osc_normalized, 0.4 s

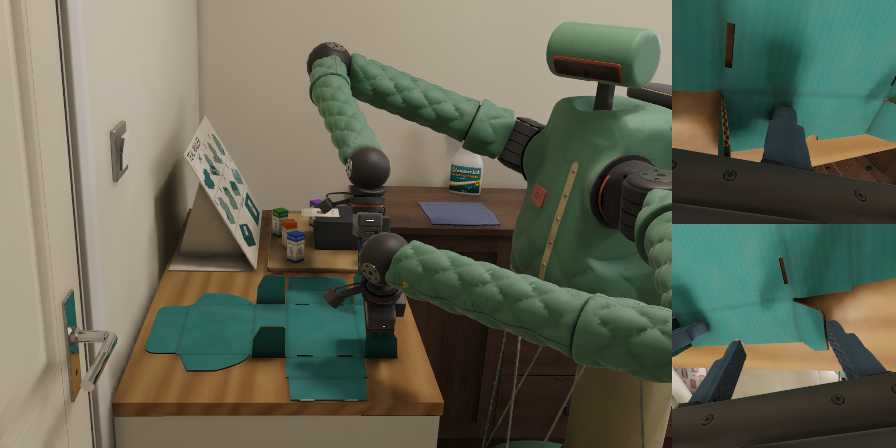R 594 67 72, 6 29 -96, -20 -94 -29, 81. L 628 226 15, -8 -42 -91, -19 -89 42, 0. Camera 1034 1337 647, -27 -90 -33, -96 27 4

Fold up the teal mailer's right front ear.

[0.066, 0.300, 0.032, 0.023, 0.000, 0.008, -0.46, 0.001, 0.005, -0.002, 0.000, 0.000, -0.001, 1.00]
